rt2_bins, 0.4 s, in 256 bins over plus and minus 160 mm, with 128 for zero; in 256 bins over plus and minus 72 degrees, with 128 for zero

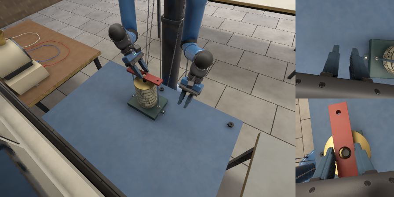R 401 113 282, 0 54 -84, 100 0 0, 40. L 410 355 206, 50 -4 -86, -9 -100 0, 24. Base. Camera 804 475 800, -44 -39 -81, -58 81 -8

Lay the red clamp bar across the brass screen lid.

0 128 129 122 128 128 127 255 128 128 128 128 128 128 190 128 128 128
